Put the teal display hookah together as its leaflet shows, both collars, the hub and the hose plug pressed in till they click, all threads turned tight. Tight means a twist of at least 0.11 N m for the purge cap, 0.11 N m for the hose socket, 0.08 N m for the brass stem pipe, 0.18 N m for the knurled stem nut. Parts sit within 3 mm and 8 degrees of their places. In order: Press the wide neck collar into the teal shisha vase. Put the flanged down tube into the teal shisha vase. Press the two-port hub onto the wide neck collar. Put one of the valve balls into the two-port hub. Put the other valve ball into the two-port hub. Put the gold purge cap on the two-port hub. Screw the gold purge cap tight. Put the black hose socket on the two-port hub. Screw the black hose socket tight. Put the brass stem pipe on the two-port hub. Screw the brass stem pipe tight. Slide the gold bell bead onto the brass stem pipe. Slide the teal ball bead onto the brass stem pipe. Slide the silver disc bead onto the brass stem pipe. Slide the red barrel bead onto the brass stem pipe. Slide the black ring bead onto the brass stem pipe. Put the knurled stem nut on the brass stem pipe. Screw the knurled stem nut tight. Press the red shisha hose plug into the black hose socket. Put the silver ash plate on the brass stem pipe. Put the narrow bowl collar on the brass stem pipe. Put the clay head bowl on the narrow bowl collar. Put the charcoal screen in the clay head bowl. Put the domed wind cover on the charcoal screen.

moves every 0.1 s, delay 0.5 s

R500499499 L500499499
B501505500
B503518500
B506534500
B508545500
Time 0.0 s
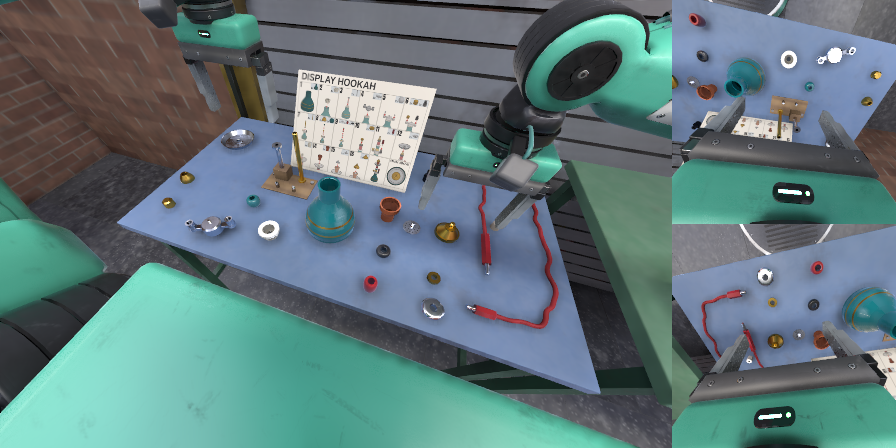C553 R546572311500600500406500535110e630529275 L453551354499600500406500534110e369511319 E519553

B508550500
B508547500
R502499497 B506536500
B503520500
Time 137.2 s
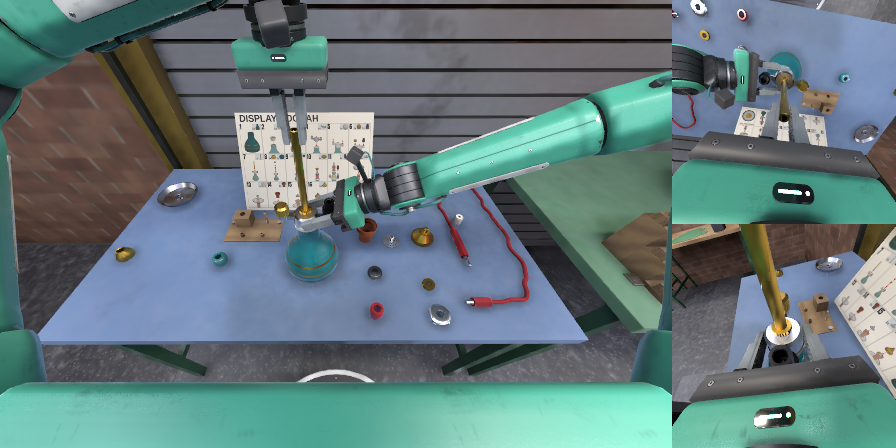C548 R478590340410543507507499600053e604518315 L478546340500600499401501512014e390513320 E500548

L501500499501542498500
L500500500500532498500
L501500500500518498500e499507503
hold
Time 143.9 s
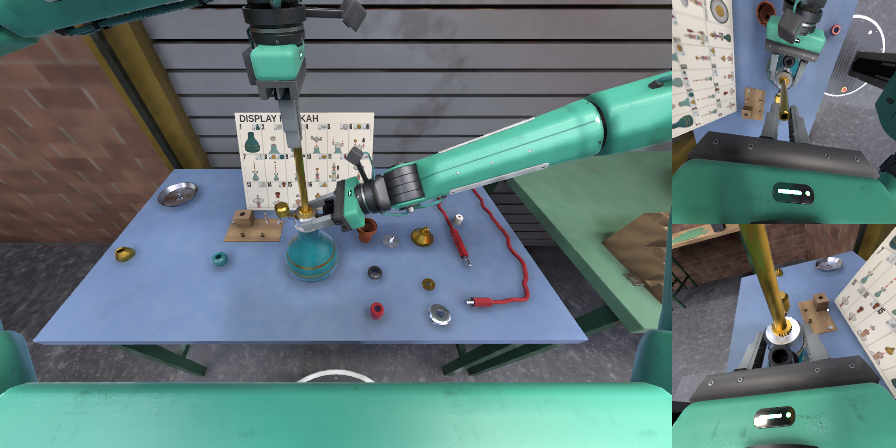C548 R478590340410543507507499600053e604518315 L478546340501600500480500402015e390509317 E500548

L501499499502553499500e500502501
L501499499501553499500e500501501
L501499498501553498500e499499499
L501499498501553498500e499505502
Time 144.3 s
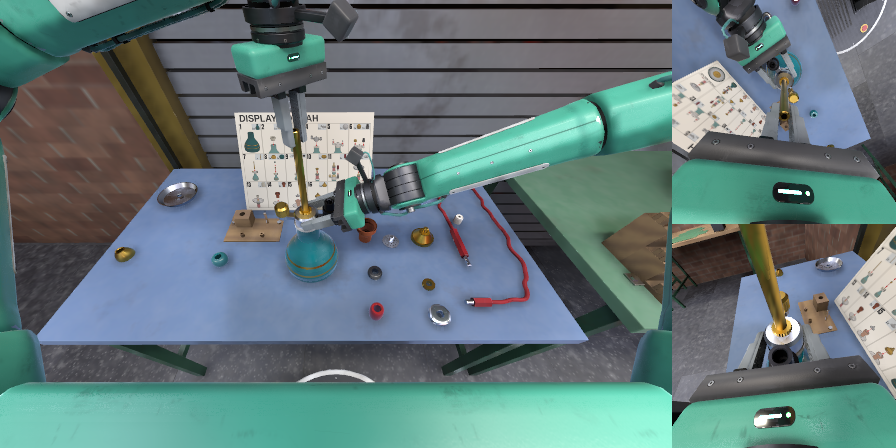C548 R478590340410543507507499600053e604518315 L478546340501600499417500445015e390513319 E500548

L500499498501551498500
L500499499501543498500e501514507
L500499499500532499500
L500499498500518499500
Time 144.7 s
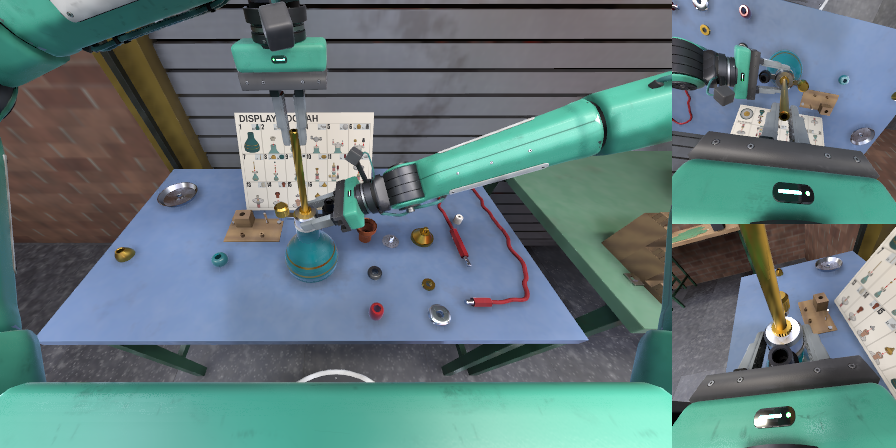C548 R478590340410543507507499600053e604518315 L478546340501600499402501520015e390513319 E500548

hold
hold
hold
L499499499499489499511
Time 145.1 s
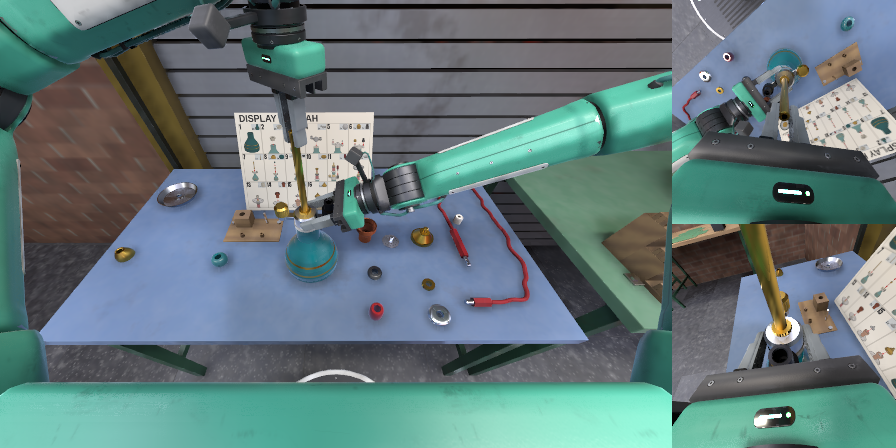C548 R478590340410543507507499600053e604518315 L478546340501600500436501577015e391517322 E500548

L499499499499476499500
L500499499499462499500e498489494
L500500499498452500500
L500500499498448500500e499484491
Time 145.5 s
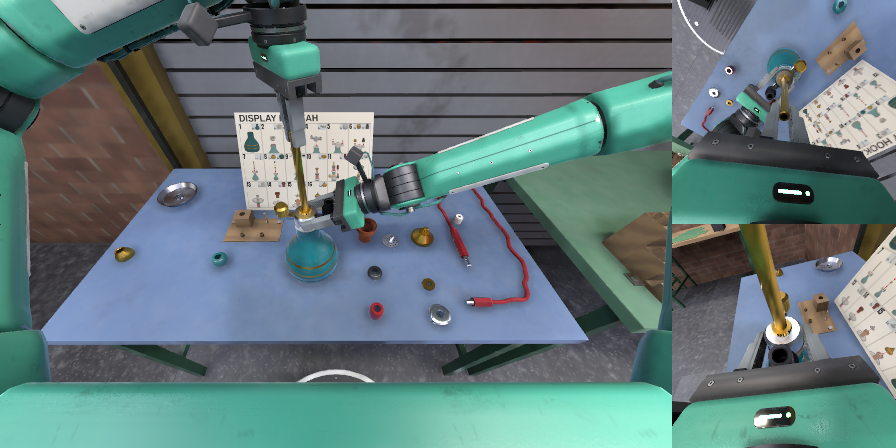C548 R478590340410543507507499600053e604518315 L478546340501600500445500583014e391518322 E500548

L500500500499448500500
R500509498 L500499500499447500500
L500499499499447500500e500484490
L500499499499447500500
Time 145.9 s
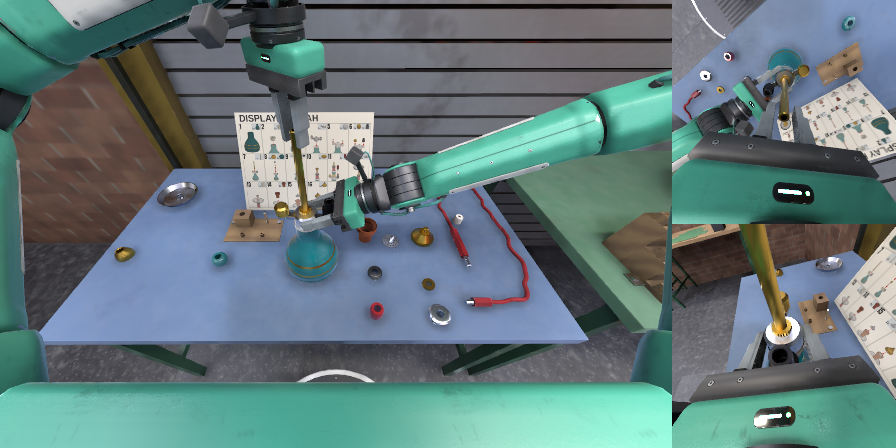C548 R478590340410543507507499600053e604518315 L478546340502600500416501554025e390514320 E500548

L500499499499447500500e501482488
L499500500499447500500
L499500500499448500500
L500500500499448500500e504482488
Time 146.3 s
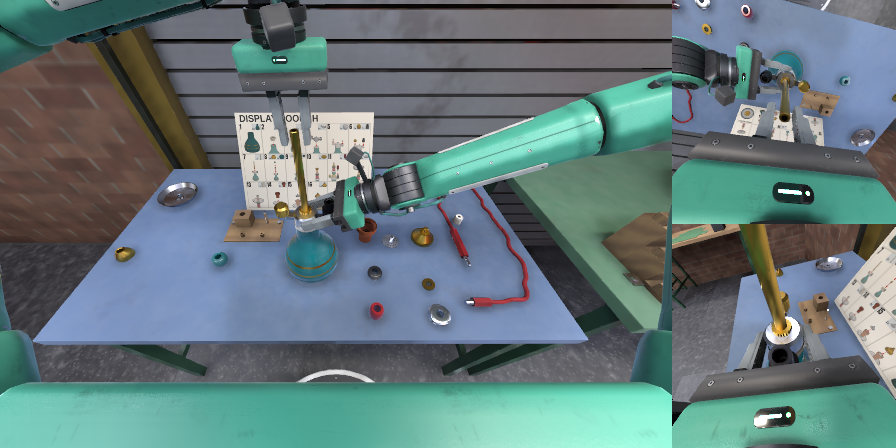C548 R478590340410543507507499600053e604518315 L478546340502600499402502480025e390507315 E500548

L500499499499447500500
L500499499499447501500
L500500499499447501500e507482487
L500500500499447500500
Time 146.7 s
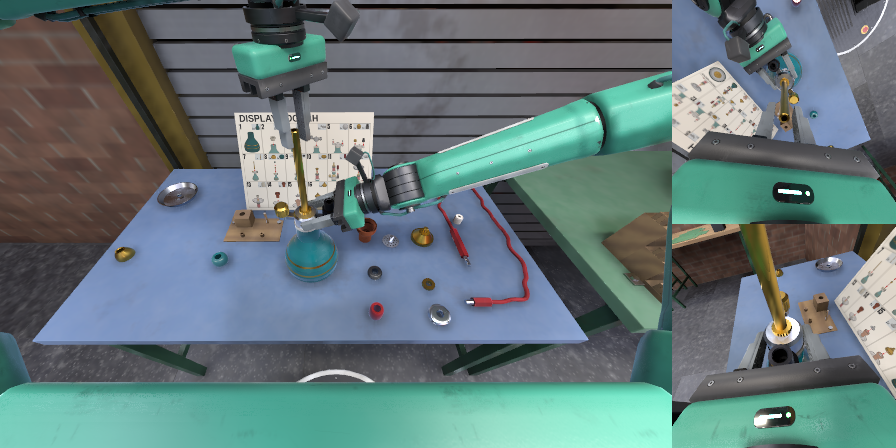C548 R478590340410543507507499600053e604518315 L478546340502600500445501417025e390500311 E500548

L500499499499447500500e508481484
L500499500499448500500
L500499499499448501500
L500500499499447501500e512480483
